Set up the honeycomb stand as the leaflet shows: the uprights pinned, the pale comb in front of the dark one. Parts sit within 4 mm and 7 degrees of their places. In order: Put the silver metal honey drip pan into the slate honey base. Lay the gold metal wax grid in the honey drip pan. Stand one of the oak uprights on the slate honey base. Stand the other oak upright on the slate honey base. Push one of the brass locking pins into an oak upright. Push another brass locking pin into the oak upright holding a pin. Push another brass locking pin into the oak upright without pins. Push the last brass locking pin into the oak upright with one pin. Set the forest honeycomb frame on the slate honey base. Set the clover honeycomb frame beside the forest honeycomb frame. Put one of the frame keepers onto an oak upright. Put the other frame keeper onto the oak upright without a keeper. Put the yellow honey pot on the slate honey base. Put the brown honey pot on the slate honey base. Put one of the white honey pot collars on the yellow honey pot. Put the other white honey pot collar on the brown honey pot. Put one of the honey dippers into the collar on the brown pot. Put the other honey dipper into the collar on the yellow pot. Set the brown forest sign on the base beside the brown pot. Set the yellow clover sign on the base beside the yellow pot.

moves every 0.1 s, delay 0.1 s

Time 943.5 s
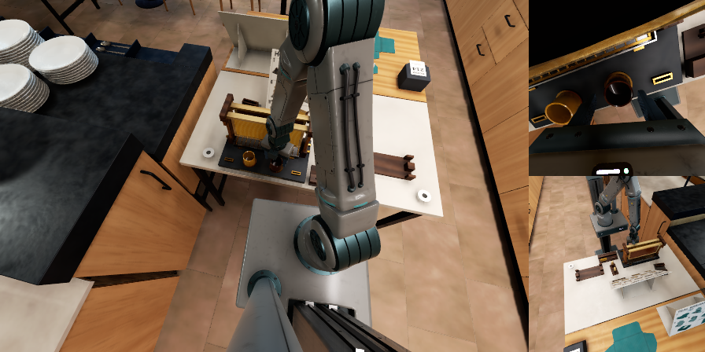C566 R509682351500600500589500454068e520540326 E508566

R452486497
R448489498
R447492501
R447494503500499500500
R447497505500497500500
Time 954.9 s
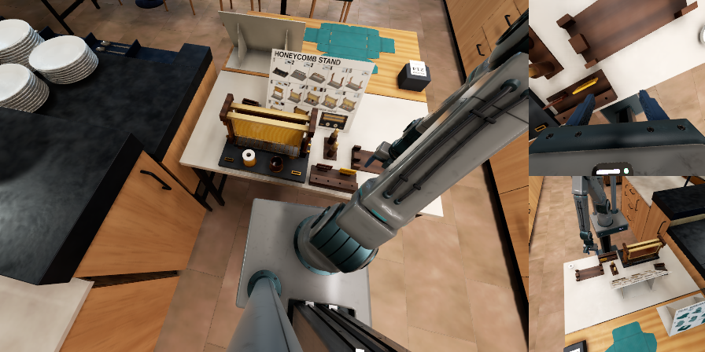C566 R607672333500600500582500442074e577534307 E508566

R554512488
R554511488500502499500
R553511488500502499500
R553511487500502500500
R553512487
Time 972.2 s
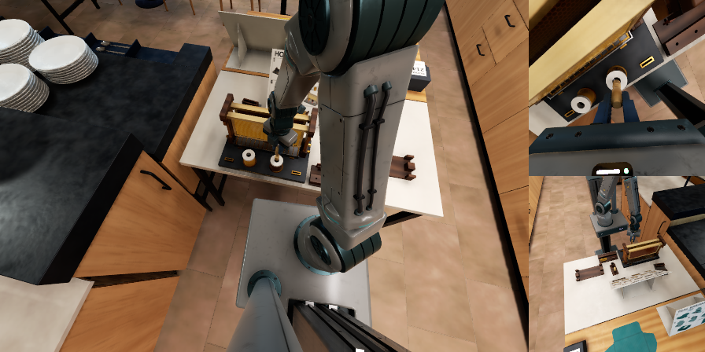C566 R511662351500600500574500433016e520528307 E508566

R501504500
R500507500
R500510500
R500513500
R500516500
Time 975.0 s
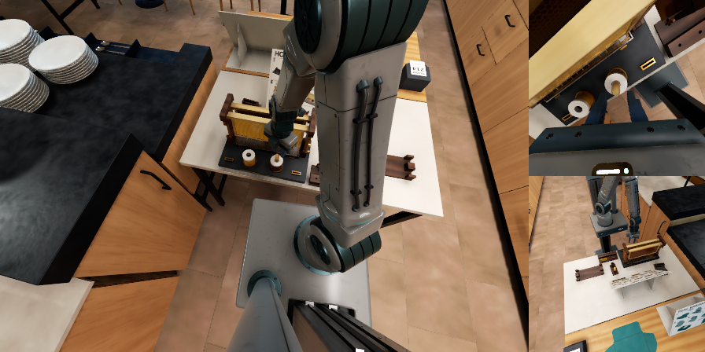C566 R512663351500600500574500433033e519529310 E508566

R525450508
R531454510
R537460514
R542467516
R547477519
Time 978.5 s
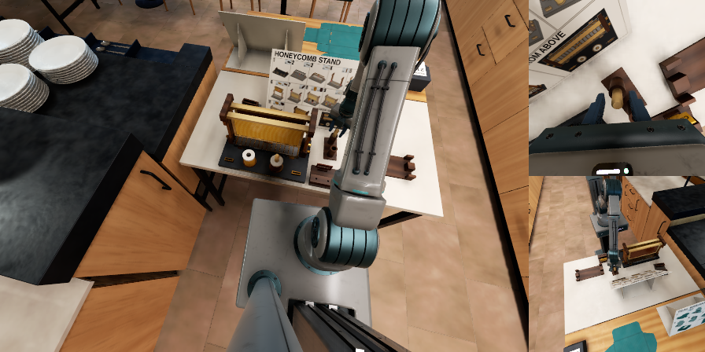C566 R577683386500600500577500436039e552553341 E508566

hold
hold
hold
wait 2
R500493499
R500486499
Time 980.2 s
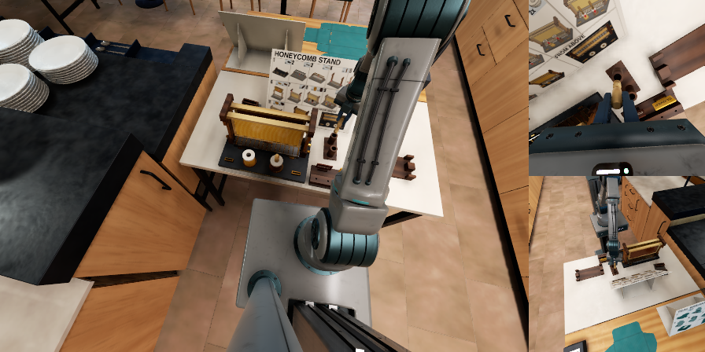C566 R575663386500600500577500437016e547540329 E508566

R480449485
R478450484500499500500
R476452484499496500500
R473453484499494500500
R468457483499493500500
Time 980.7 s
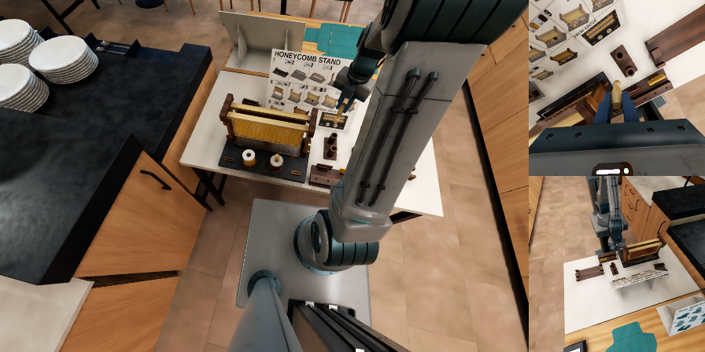C566 R564635377500600500579500438016e541526309 E508566

R463462481500493500500
R457472481500492500500
R451483481499492500500
R448497482499493500500
R447507484499495500500
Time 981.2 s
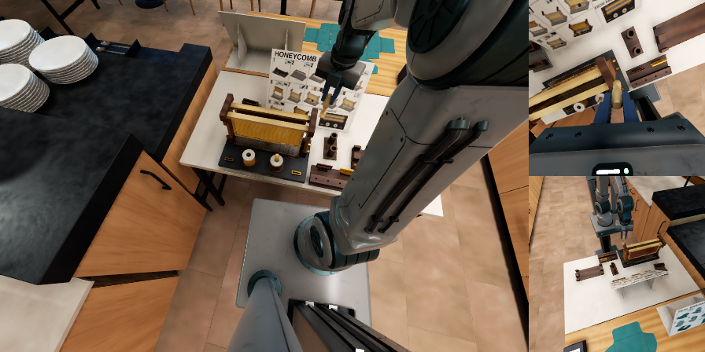C566 R544618368501600500586500449016e537519290 E508566

R448516486500497500500
R449521488
R450526490
R452529492500500501500
R454533493
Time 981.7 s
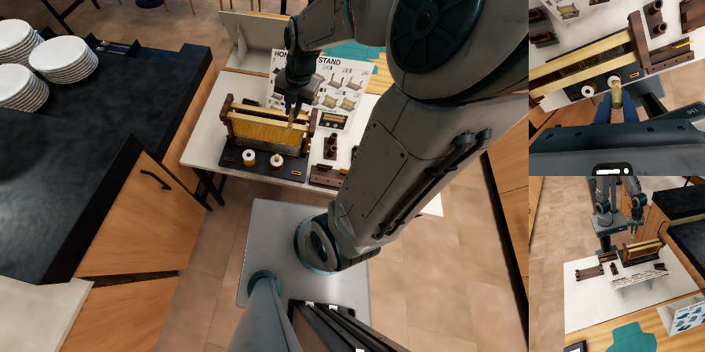C566 R517626360501600500589499454016e533519289 E508566

R455534494e475509521
R456536496
R457537497
R461538498
R465536499
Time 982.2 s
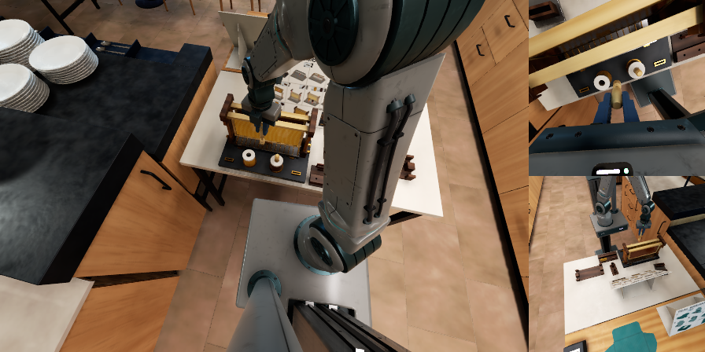C566 R493645358501600499589499454016e519525300 E508566

R474532500
R483527501
R492520501
R498514500
R500507499
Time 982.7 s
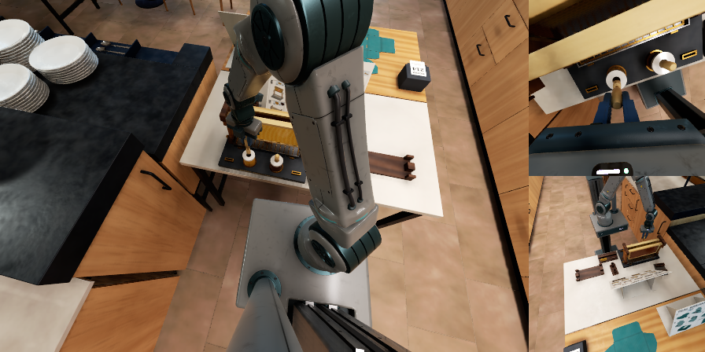C566 R481661357501600500589499454016e508533310 E508566

hold
R500500500
hold
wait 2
R501502501
R501504501
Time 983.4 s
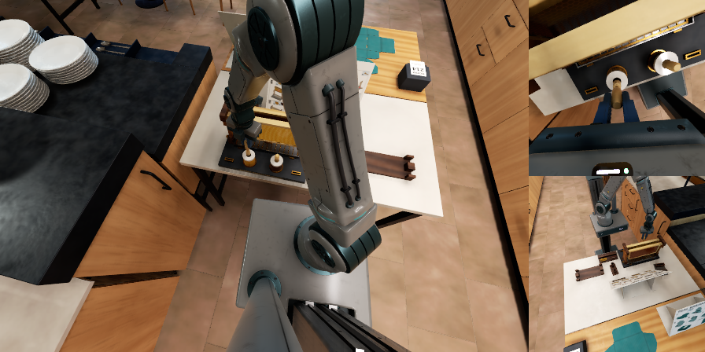C566 R481663357501600500589499454016e507534311 E508566

R500506501
R500508500
R500511500
R501515500
R501518500
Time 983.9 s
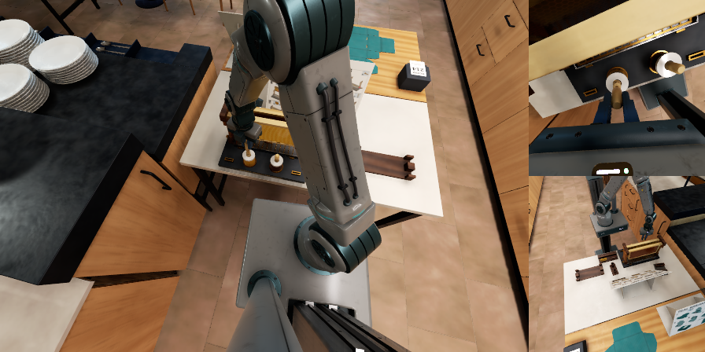C566 R481666358501600500589499454016e506536314 E508566

R501518500
R500516500
R500514499
R500511499
R500508500
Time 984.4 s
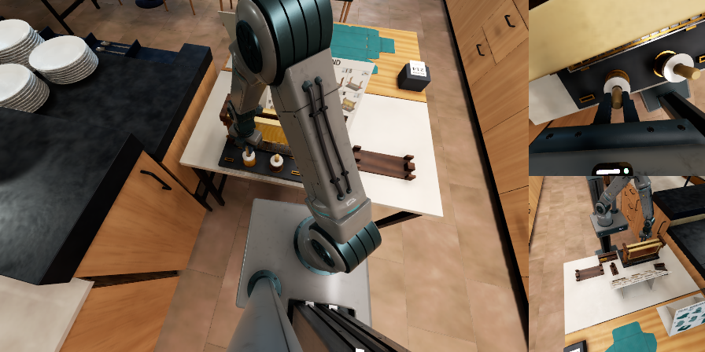C566 R481675358501600500589499454016e503541319 E508566

R500505500
R500503500
hold
hold
hold
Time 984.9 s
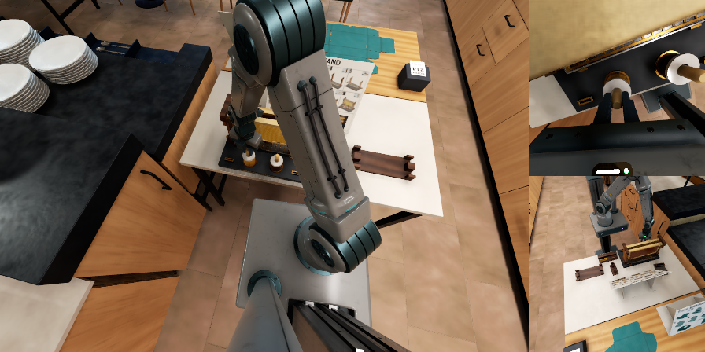C566 R481678358501600500589499454016e502542320 E508566

R501500500500500500517
hold
R500500500
hold
hold
hold
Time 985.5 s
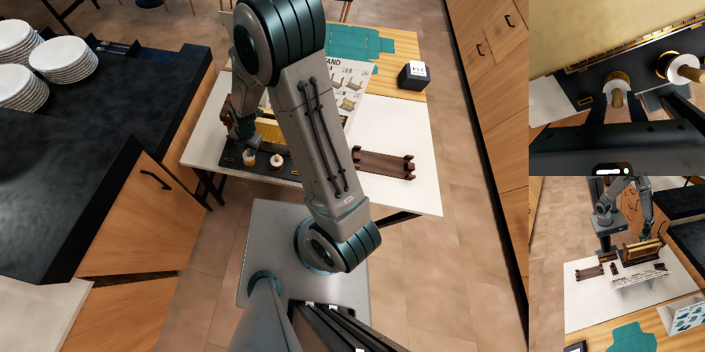C566 R481678358501600500589499454033e502542320 E508566

R501490500
R501480500
R505472498
R512469496
R526471493500497500500
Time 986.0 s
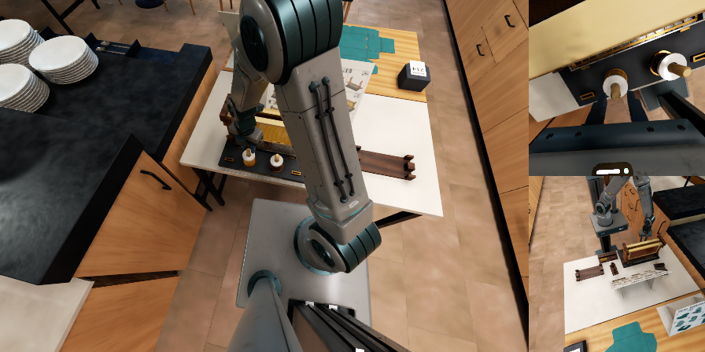C566 R483669357500600500589500454033e505538316 E508566

R540475489500492500494
R547481487500484500500
R548487486500476500500
R546492487499471500500
R544494488499469499500
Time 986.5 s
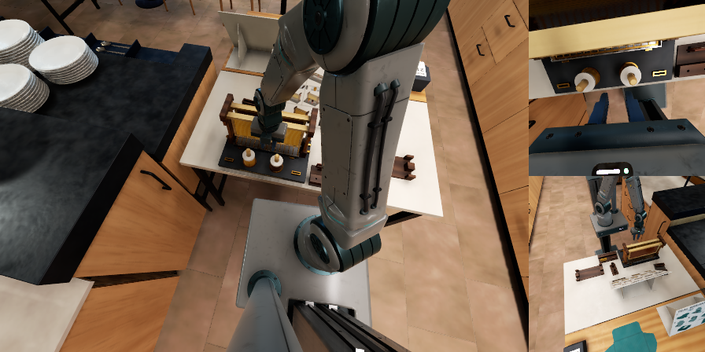C566 R504659351500600500598500479027e521527307 E508566

R543495489500469499500
R543497489500469500500
R543498489500470500500
R544499491500470500500
R544500492500469500500
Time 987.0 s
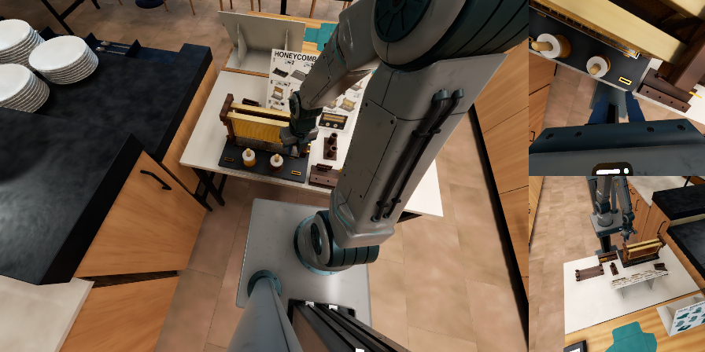C566 R527657345500600500594500534027e535523301 E508566

R544502494500469499500
R544504497500469499500
R543506500500469500500
R541513503500469500500
R538521507500470500500
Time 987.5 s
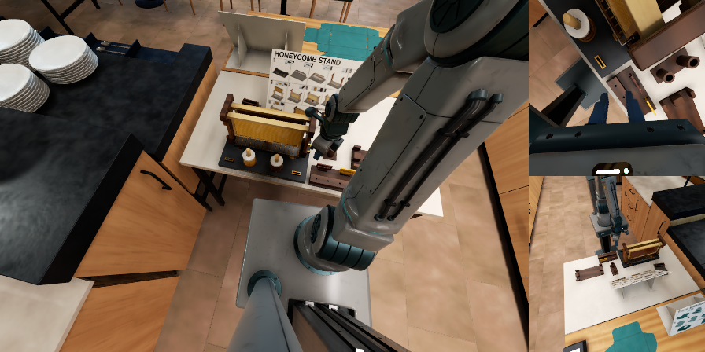C566 R550659344500600500561500579027e548523301 E508566

R531531510500472499500
R524539510500475499500
R516540508500483499500
R510535505500492500500
R504524503
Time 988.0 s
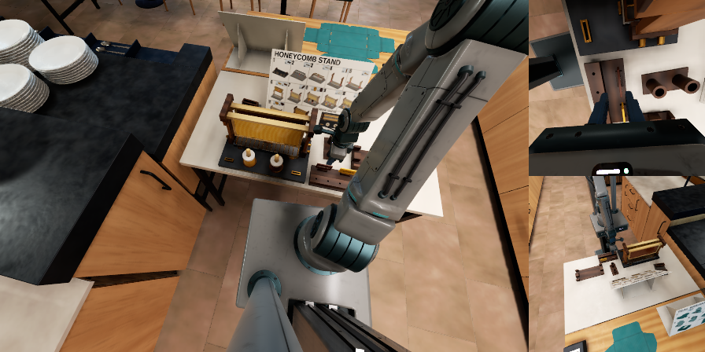C566 R563677348500600500524500597027e561534317 E508566

R501515501
R500507500
hold
hold
R499507502500499499500
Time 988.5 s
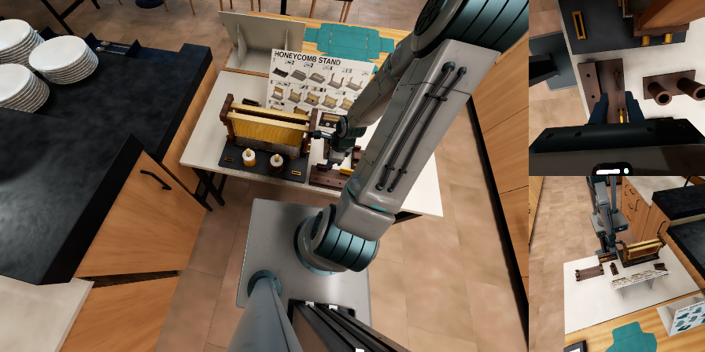C566 R563682349500600500523500597027e562539324 E508566

R497514504500498499500
R497519503
R499518501
R500517499
R500516500
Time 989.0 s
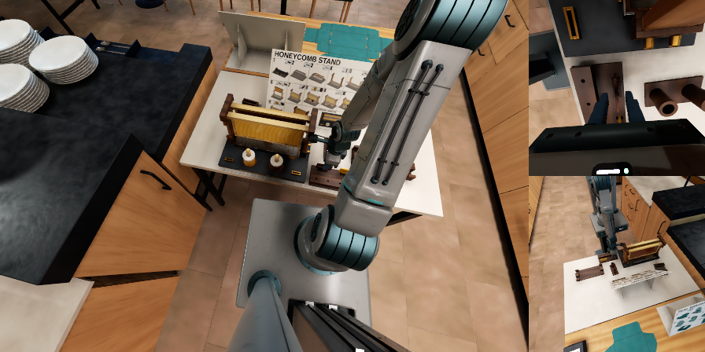C566 R563689350501600500521500598027e561545331 E508566

R500513500
R500508500
R500504500
hold
hold
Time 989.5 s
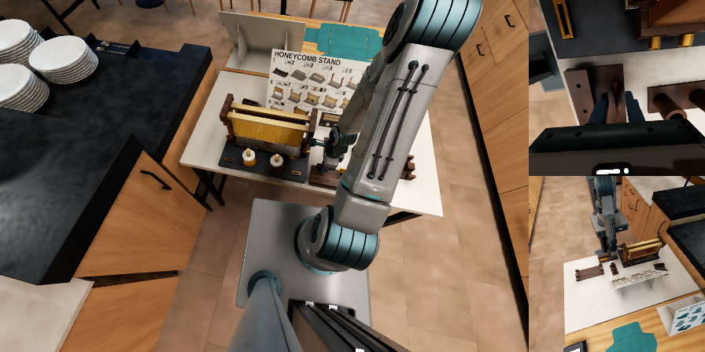C566 R563695350501600500521500598027e560549336 E508566

R500500500500500500472
hold
hold
hold
hold
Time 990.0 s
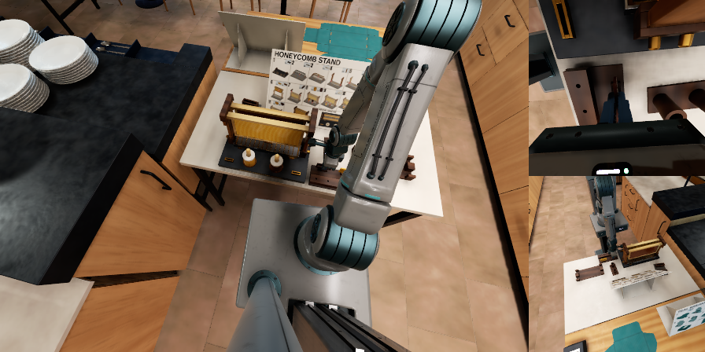C566 R563695350501600500521500598004e560549336 E508566

hold
R500493500
R500486499
R498481496
R493481491
R483482480
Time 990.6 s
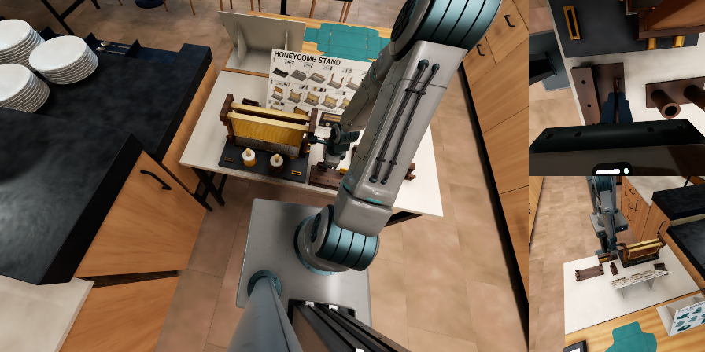C566 R562689349501600500521500598004e560545332 E508566

R473484471
R462486472
R455488481
R454491495
R457495507500500501500
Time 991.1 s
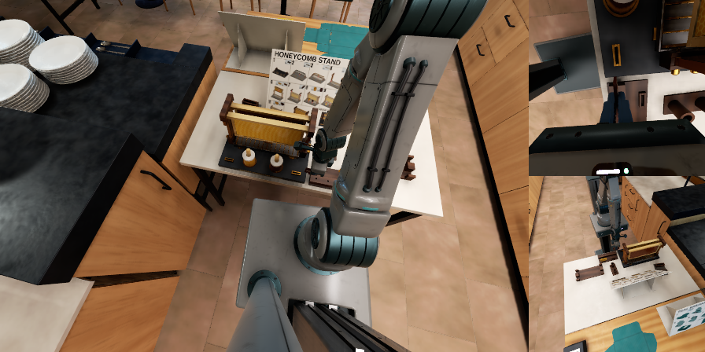C566 R547682338501600500521500598004e545536325 E508566

R467502513
R479507513
R490511508
R497511503
R500507500
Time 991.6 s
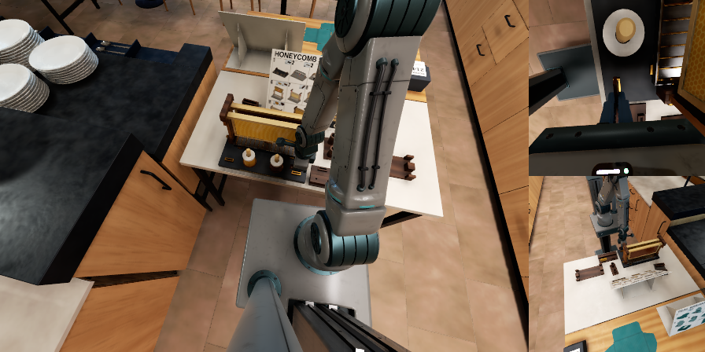C566 R532684342500600500522500598004e535538327 E508566

hold
hold
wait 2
R501501500
R501504500
R501506501
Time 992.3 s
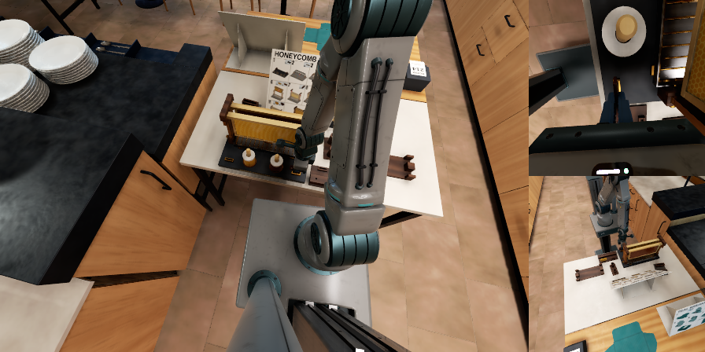C566 R532685342500600500521500598004e534540329 E508566

R500506501
R500505500
R500505500
R500506500
R500506500
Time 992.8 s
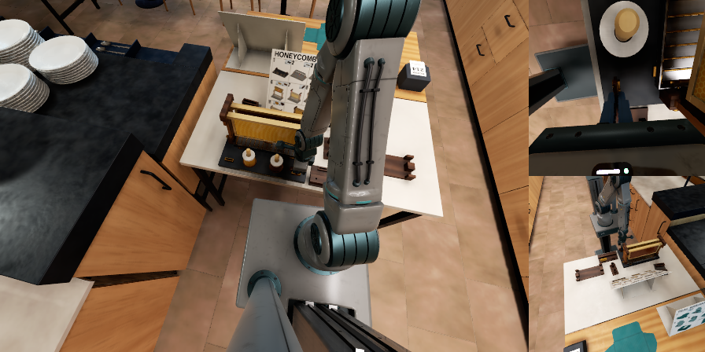C566 R532689342500600500521500598004e533542332 E508566

R500506500
R500505500
R500504500
hold
R500500500
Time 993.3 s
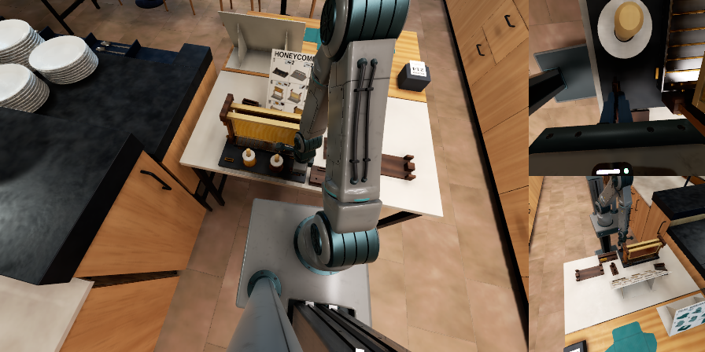C566 R532691342500600500521500598004e532545334 E508566

hold
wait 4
R500500500500500500518
hold
hold
hold
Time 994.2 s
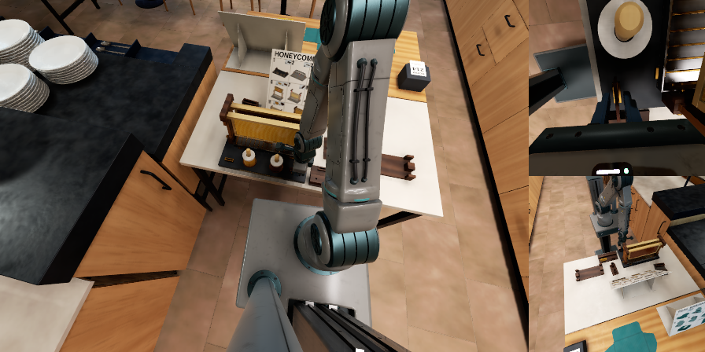C566 R532691342500600500521500598022e532545334 E508566

hold
hold
hold
hold
hold
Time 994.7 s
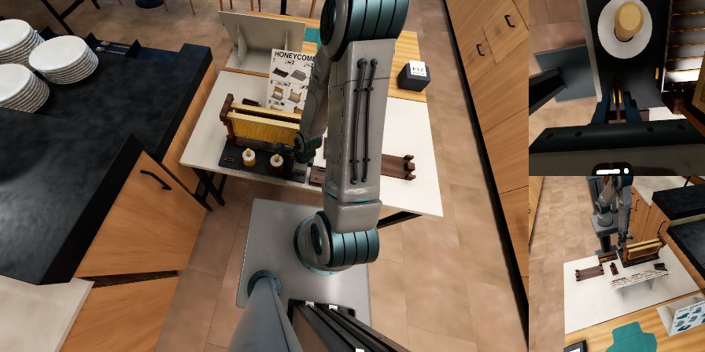C566 R532691342500600500521500598022e532545334 E508566

R500491500
R500481499
R500471495499500500500
R499467489496500501500
R501468482490500503500
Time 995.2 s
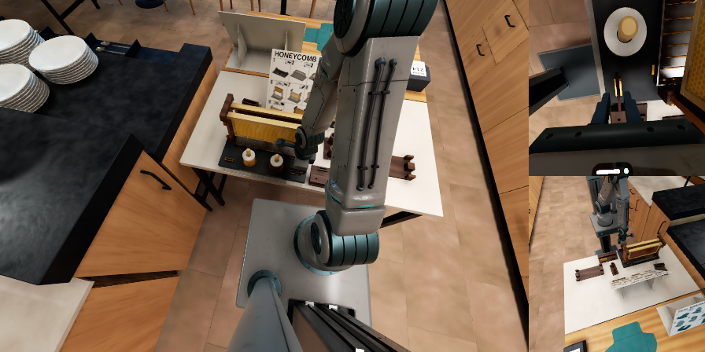C566 R532682341500600499521501598022e535539328 E508566

R504473476485500504506
R509480475482500505500
R513485476481500505500
R519489477481500506500
R526492480482500505500
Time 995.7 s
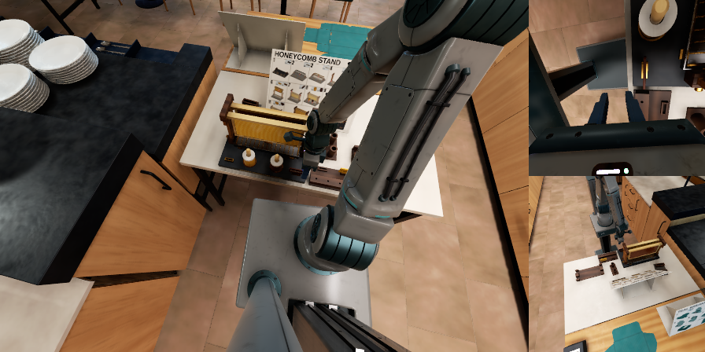C566 R536670329493596472520529593028e552532317 E508566

R537497489484500504500
R545502500488500503500
R549507511497500501500
R549509518506500498500
R542510520513500496500
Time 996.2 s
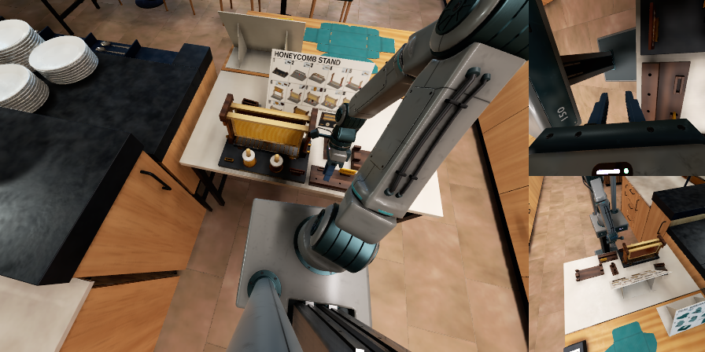C566 R555670327488588454518547586028e567538320 E508566

R535510520517500495500
R530509518519500495500
R527508516519500495500
R527508516518500495500
R528509516517500495500
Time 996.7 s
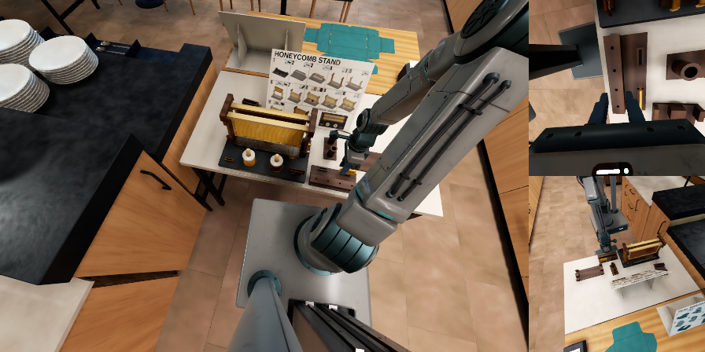C566 R575676338495599484521517596028e572536315 E508566

R528511516513500496500
R526512513508500497500
R518512509
R509510505
R503505502
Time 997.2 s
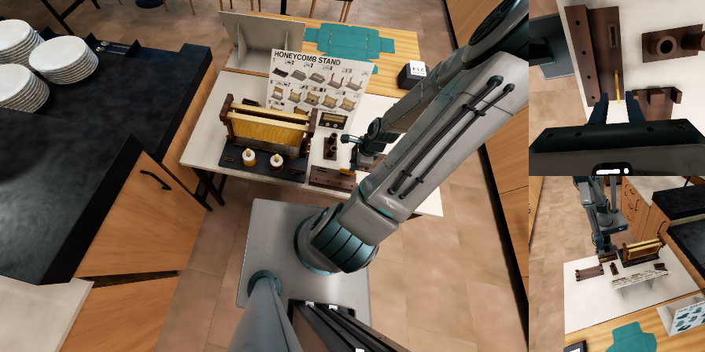C566 R587682344500600500521500598028e578539316 E508566

hold
hold
hold
R499507499
R499515499
R499519499
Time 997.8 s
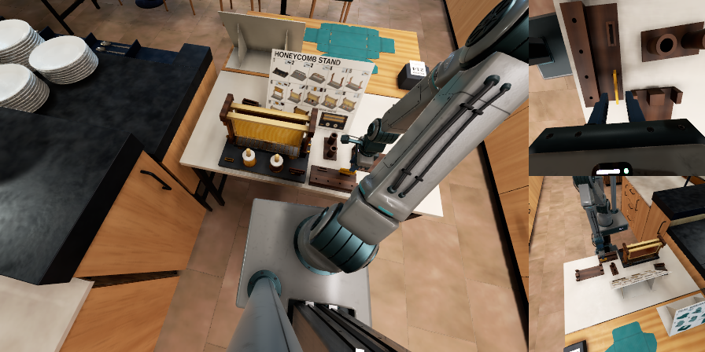C566 R587683344500600500522500598028e579541318 E508566

R499518500
R500517499
R500515500
R500512500
R500508500
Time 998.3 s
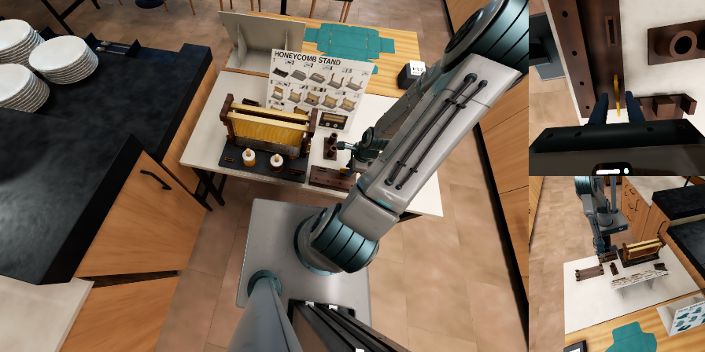C566 R587693344500600500521500598028e580548325 E508566

R500504500
hold
hold
R500500500500500500472
hold
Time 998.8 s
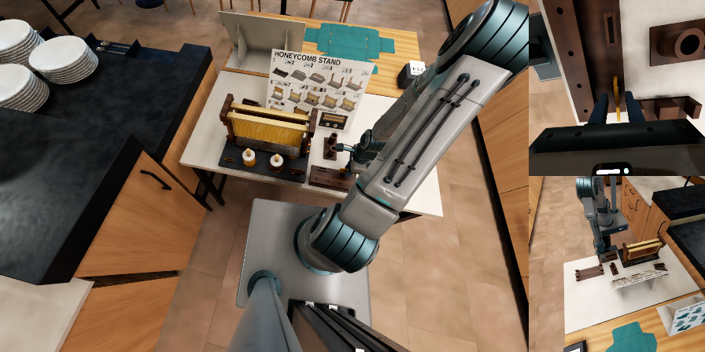C566 R587695344500600500521500598028e580550327 E508566

hold
hold
hold
hold
R500493500
R499485500
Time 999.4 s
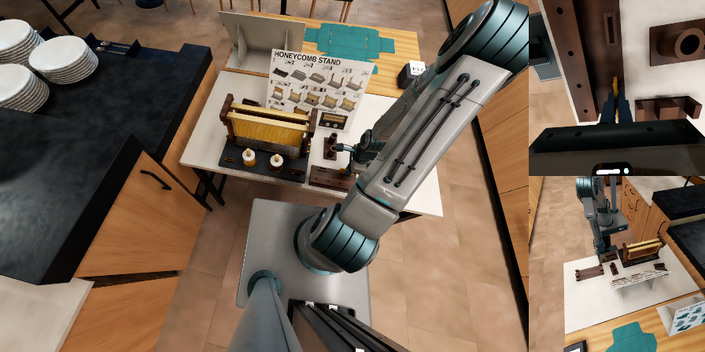C566 R587695344500600500521500598004e580550327 E508566

R496479499
R492476499
R481469499
R470463499
R462460498
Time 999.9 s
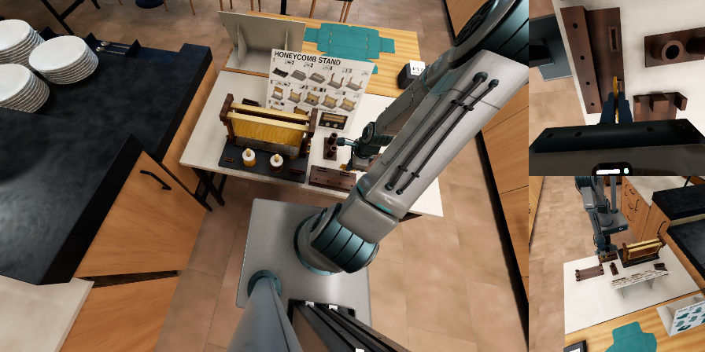C566 R583684344500600500522500598004e576541319 E508566

R458461499
R456464501
R453467502
R450471502
R448475502
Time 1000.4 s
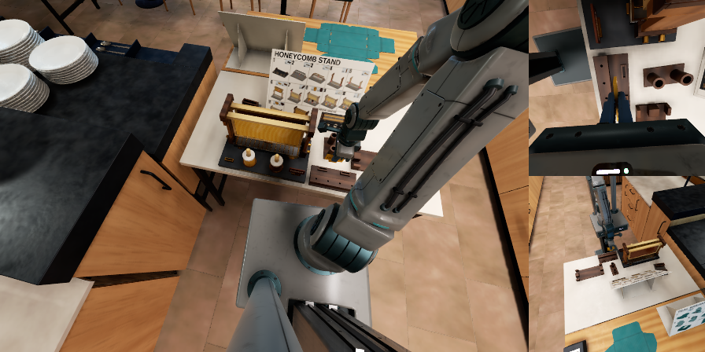C566 R561664344501600500522500598004e558526305 E508566

R446481503
R444488504
R443495503
R442499502
R442503501
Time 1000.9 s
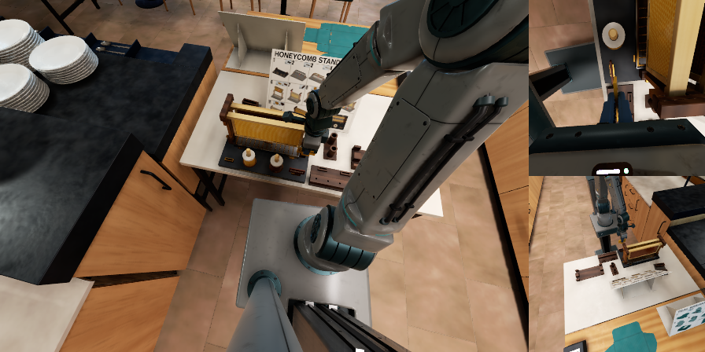C566 R535655345501600500522500598004e545522299 E508566

R442506501
R443509500
R443509500
R443510501e468511517
R443512502
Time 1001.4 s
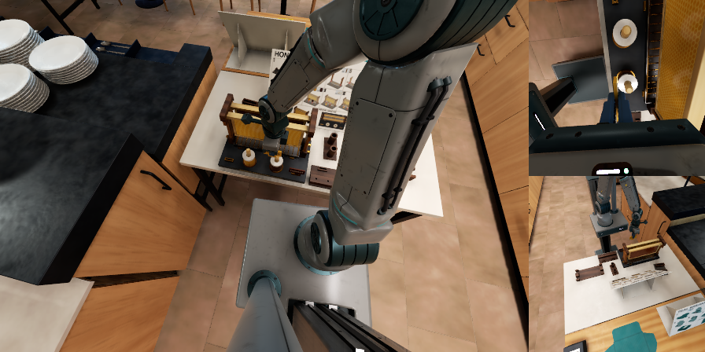C566 R502658345501600500522500598004e532526308 E508566

R444514504
R445515506
R447518510
R450522514
R459528520
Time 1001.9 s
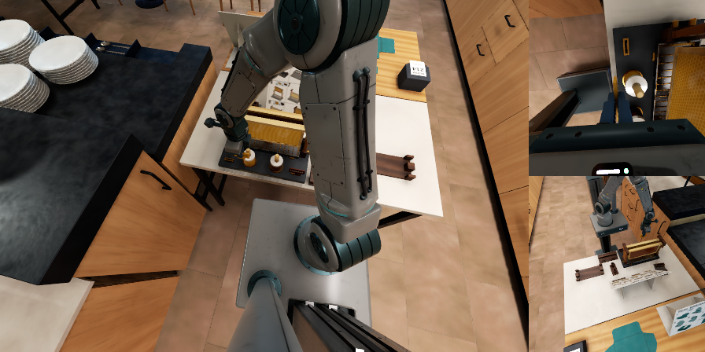C566 R473666348501600500522500598004e513536318 E508566

R469532523
R482531520
R493528516
R499521508
R501514503
